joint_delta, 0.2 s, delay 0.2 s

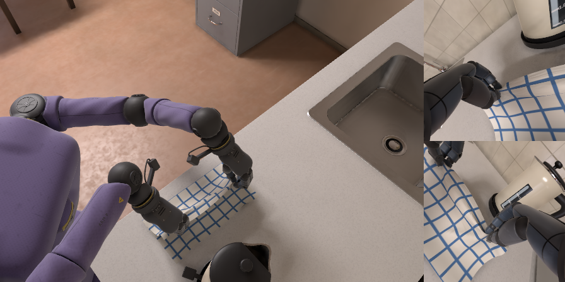R joints 148 10 -108 91 93 -90 103, 588 -46 78, 0 0 -100, 88 -48 0, 0, tips 17 33 107, 26 44 107, 7 44 107. L joints 108 9 -48 57 55 -89 13, 734 87 78, -1 1 -100, -91 41 1, 0, tips 18 -37 103, 26 -49 106, 7 -49 106. Torso joints 143. Camera 683 -332 919, -2 54 -84, 100 6 2

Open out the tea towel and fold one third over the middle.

R511491513492513485497500t503531484i500481488m500488494 L507511507517506481503500t502482491i500517491m500509496
